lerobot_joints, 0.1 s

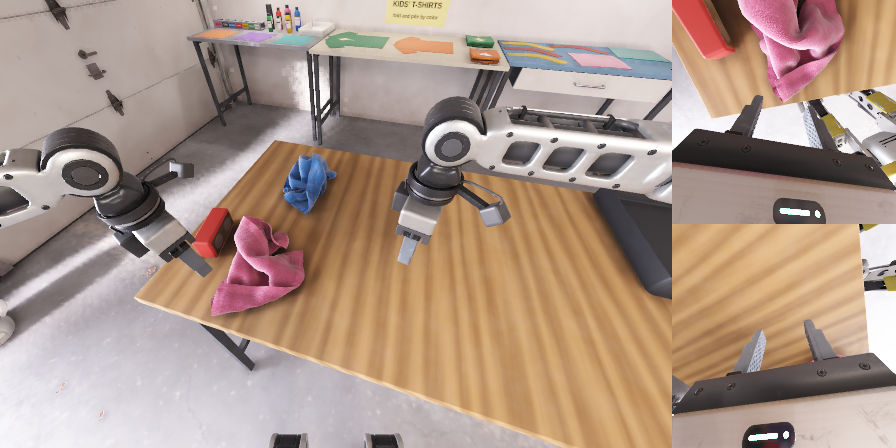R joints 85 41 -89 115 85 -90 12, 387 -131 167, 0 0 -100, -88 48 0, 54. L joints 64 70 -69 123 83 -83 13, 365 250 151, 5 -14 -99, -63 -77 8, 58. Torso joints 447. Base. Head 0 48. Camera 119 0 518, 67 0 -74, 0 -100 0
{"right_j1.pos": 84.8, "right_j2.pos": 40.9, "right_j3.pos": -88.8, "right_j4.pos": 114.7, "right_j5.pos": 85.3, "right_j6.pos": -89.6, "right_j7.pos": 12.3, "right_grip.pos": 50, "left_j1.pos": 63.6, "left_j2.pos": 69.5, "left_j3.pos": -69.1, "left_j4.pos": 123.3, "left_j5.pos": 83.2, "left_j6.pos": -83.4, "left_j7.pos": 13.2, "left_grip.pos": 52, "t1.pos": 447.1, "forward.pos": 0.0, "left.pos": 0.0, "turn_left.pos": 0.0, "pan.pos": 0.1, "tilt.pos": 48.1}

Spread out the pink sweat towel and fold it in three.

{"right_j1.pos": 84.6, "right_j2.pos": 36.8, "right_j3.pos": -89.0, "right_j4.pos": 111.4, "right_j5.pos": 85.0, "right_j6.pos": -89.5, "right_j7.pos": 4.2, "right_grip.pos": 50, "left_j1.pos": 62.6, "left_j2.pos": 70.5, "left_j3.pos": -69.1, "left_j4.pos": 123.1, "left_j5.pos": 83.5, "left_j6.pos": -81.4, "left_j7.pos": 6.9, "left_grip.pos": 52, "t1.pos": 447.1, "forward.pos": 0.0, "left.pos": -0.1, "turn_left.pos": 0.0, "pan.pos": 0.1, "tilt.pos": 48.1}
